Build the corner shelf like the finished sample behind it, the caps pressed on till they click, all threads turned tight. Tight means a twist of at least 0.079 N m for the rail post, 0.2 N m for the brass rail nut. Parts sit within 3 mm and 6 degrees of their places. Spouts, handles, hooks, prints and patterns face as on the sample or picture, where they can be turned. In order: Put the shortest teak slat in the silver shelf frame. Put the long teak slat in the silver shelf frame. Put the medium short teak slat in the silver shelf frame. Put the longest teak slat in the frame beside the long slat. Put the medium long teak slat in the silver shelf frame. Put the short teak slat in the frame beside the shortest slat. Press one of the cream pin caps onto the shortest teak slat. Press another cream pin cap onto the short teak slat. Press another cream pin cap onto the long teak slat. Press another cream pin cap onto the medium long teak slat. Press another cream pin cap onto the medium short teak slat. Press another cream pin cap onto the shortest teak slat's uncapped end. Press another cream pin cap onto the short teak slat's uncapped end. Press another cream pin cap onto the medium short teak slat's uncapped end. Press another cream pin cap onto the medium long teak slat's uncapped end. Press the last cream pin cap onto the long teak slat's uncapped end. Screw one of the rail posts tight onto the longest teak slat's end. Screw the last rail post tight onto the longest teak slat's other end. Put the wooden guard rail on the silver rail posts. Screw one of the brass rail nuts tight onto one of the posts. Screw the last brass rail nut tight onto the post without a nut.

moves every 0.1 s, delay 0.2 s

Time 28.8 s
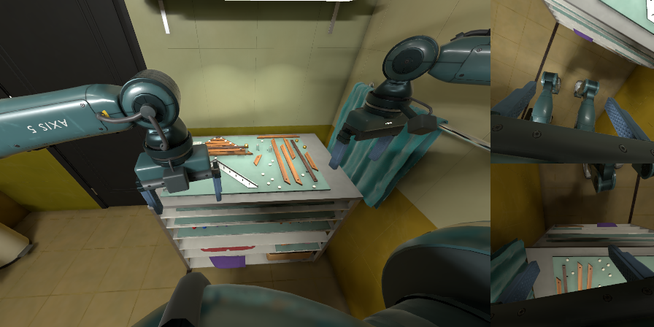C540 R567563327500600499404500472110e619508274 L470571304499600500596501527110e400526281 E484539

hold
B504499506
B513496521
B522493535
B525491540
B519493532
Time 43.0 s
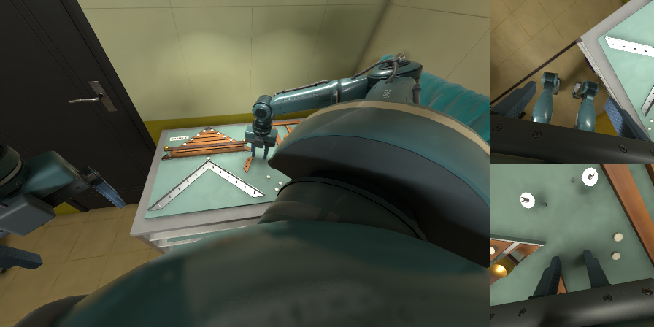C548 R517615371499600500596501473037e581533343 L433564278499600500563500578110e390518218 E449548

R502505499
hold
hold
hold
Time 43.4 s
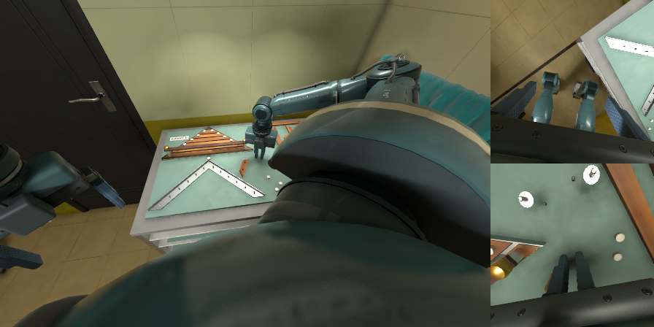C548 R517617371499600500596501473004e580533343 L433564278500600500563501578110e390518218 E449548

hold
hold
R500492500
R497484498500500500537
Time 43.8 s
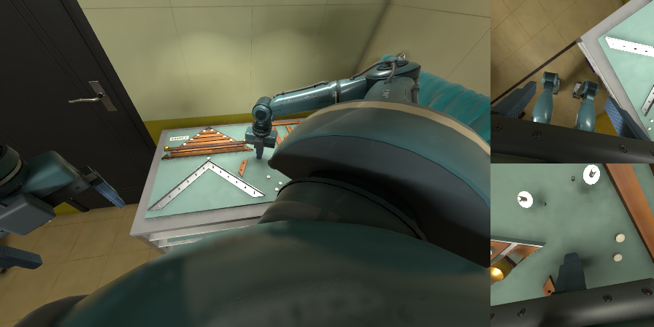C548 R517616370500600500596500473000e580533343 L433564278500600500563501578110e390518218 E449548

R486482489500499500500
R473483480
R467490475500498500500
R468497475500498500500
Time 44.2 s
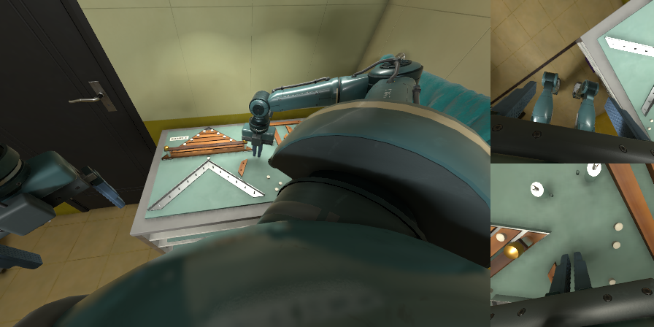C548 R511609366500600500597500474016e579534344 L433564278499600500563501578110e390518218 E449548

R476500481
R485500489500499500500
R493500495
hold
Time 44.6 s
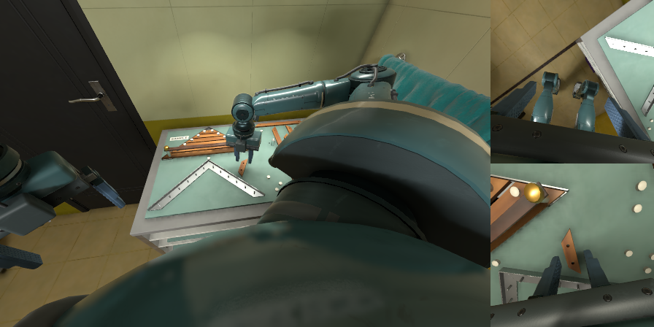C548 R500608358500600500597500476037e572538348 L433564278500600500563501578110e390518218 E449548

hold
R501506500
R501512500
R501515500499500500500
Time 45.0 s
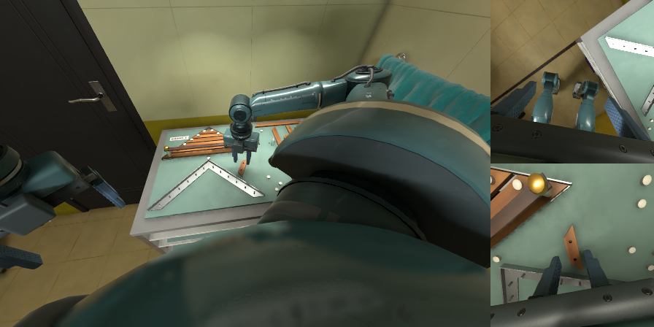C548 R500609357500600500597500476037e572538349 L433564278500600500563501578110e390518218 E449548

R501516500
R500513500
R500508500
R500504500
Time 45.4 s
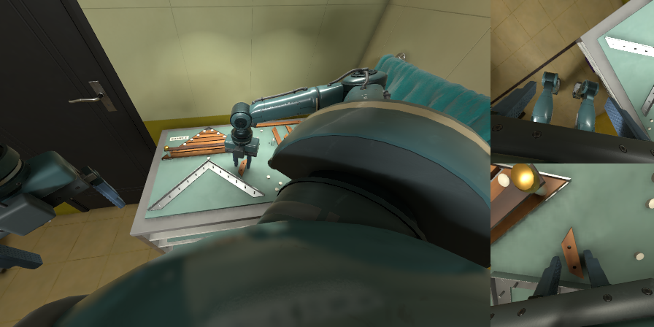C548 R500616357500600499597499476037e571540349 L433564278500600500563501578110e390518218 E449548

hold
hold
R500500500500500500463
hold
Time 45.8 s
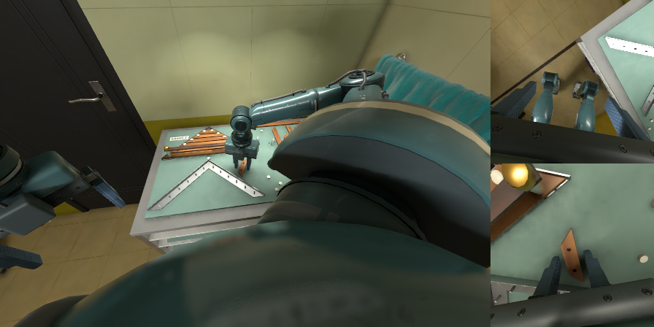C548 R500617357500600499597499476037e570540349 L433564278500600500563501578110e390518218 E449548

hold
hold
hold
hold
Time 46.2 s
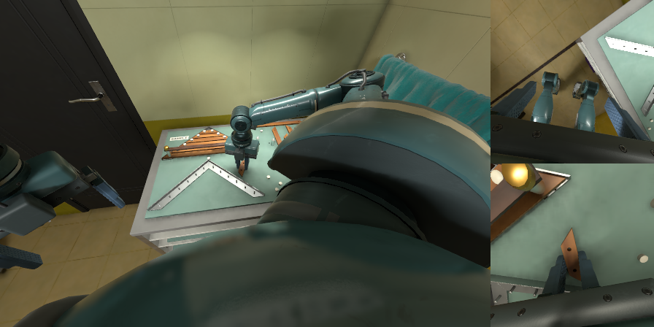C548 R500617357500600499597499476020e570540349 L433564278500600500563501578110e390518218 E449548

hold
hold
R500492501
R498484501500501500500
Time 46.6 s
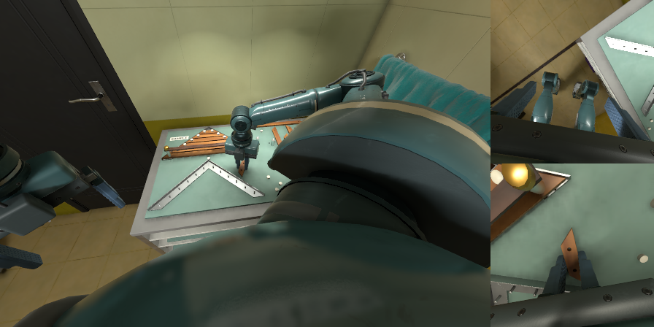C548 R500617357500600499597499476020e570540349 L433564278500600500563501578110e390518218 E449548

R490477499500508500500
R480474498500516500500
R473482498500525500500
R470493499500532500500e473507511
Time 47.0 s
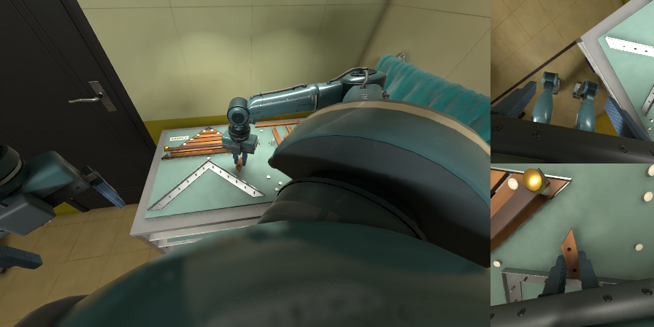C548 R496607357500600499593500465020e568539350 L433564278500600500563501578110e390518218 E449548

R470499499500535500500e472508510
R471500498500536500500e474509508
R472501498500536500500e473508507
R470501499500535501500
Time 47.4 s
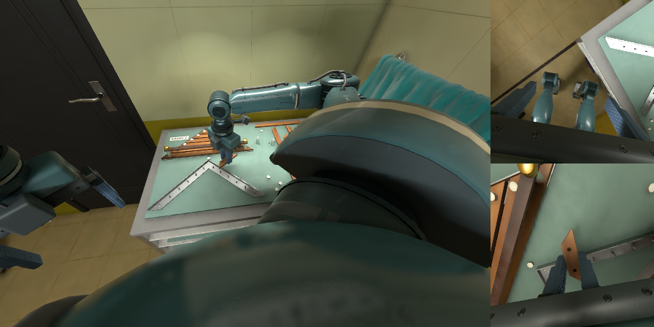C548 R483606356501600499564499423020e556543355 L433564278499600500563501578110e390518218 E449548

R470503498500531501500
R472506498500527500500
R481509499500517500500
R491510500500507500500
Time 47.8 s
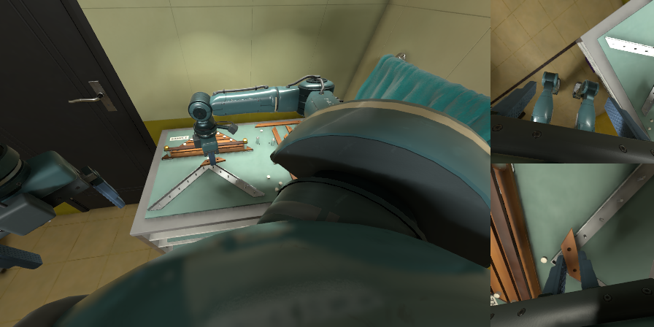C548 R470607356500600499521499402020e544547357 L433564278499600500563501578110e390518218 E449548

R497507500
hold
hold
hold
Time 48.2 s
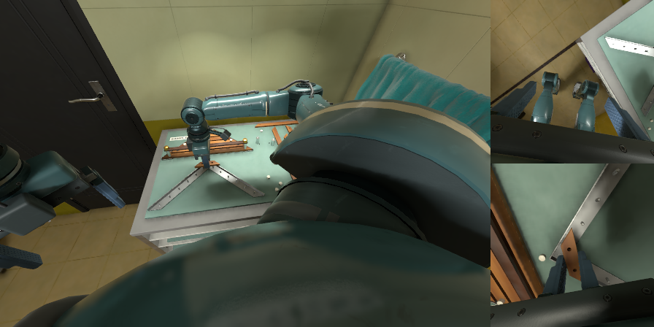C548 R467610356500600499514499401020e541549357 L433564278500600500563501578110e390518218 E449548

R500503500
R500506501
R500508501
R500507500500501501500
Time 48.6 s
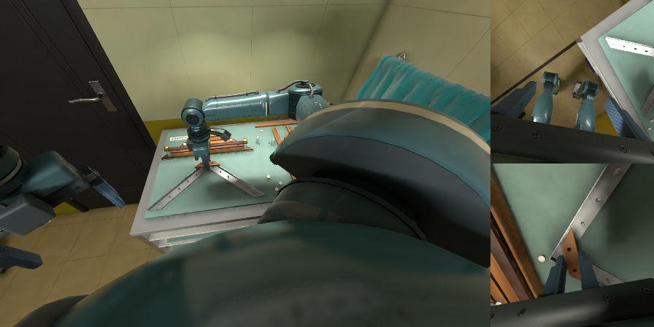C548 R467611356500600499515499401020e541549356 L433564278500600500563501578110e390518218 E449548

R500504500
hold
hold
R500503500
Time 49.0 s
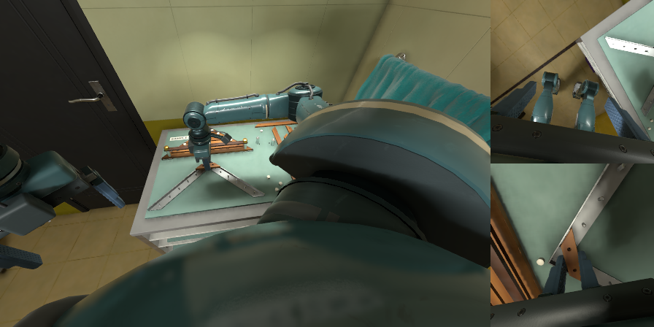C548 R467613356499600499514499401020e541550356 L433564278500600500563501578110e390518218 E449548

R500505500
R500505500
R500504499
R500503499
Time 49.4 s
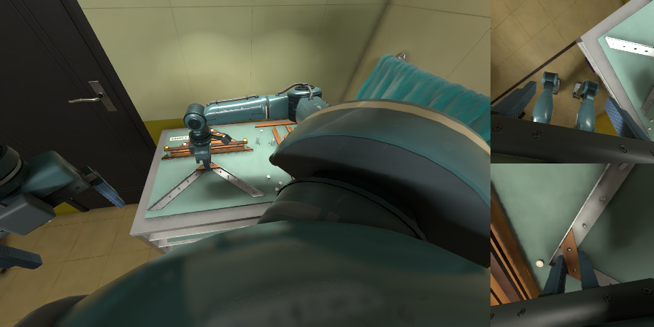C548 R467615356500600499514499401020e541551356 L433564278500600500563501578110e390518218 E449548

R500501500
hold
hold
R500500500501500500510
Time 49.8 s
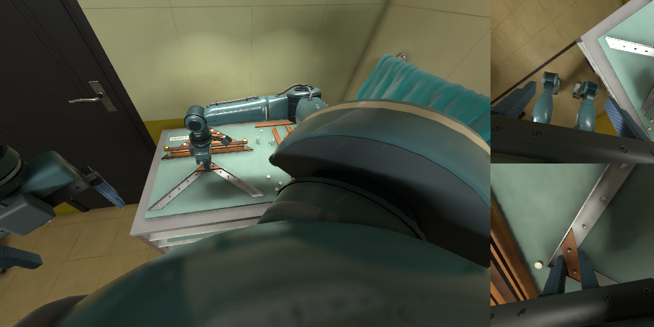C548 R467615356500600499514499401020e541551356 L433564278500600500563501578110e390518218 E449548

R500500500501500500506
hold
hold
hold
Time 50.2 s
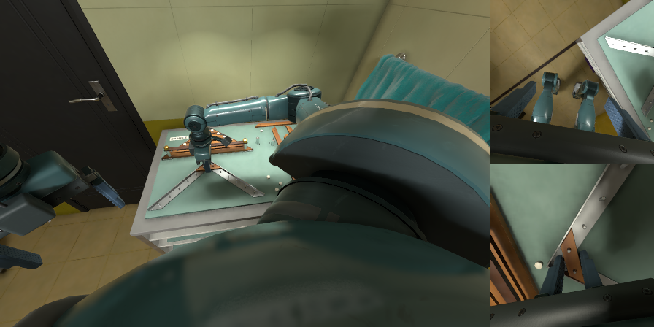C548 R467615356500600500514500401026e541551356 L433564278500600500563501578110e390518218 E449548

hold
R500493500 L493500497500499500500
R501484500500499500505 L483500492500497500500
R509474501500497500500 L471500485500496500500
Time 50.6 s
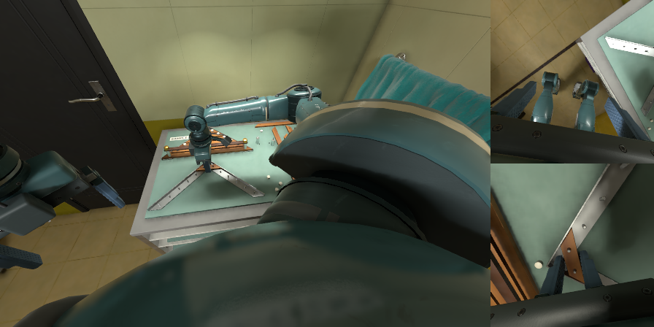C548 R467614356500600500514500401026e541551356 L432564277499600500562501578110e390518217 E449548

R520469501500494500500 L461500479500494500500
R532475502500489500500 L458500474500493500500
R542486502499483499500 L458500470500493500500
R547495502500479499500 L460500468500493500500
